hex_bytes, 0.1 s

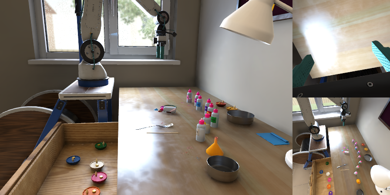R 87 55 1288, 0 100 0, 12 0 -99, 110. Camera 1046, 0 24 97, 100 -1 0

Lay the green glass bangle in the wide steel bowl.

8007FF8018017FF802000
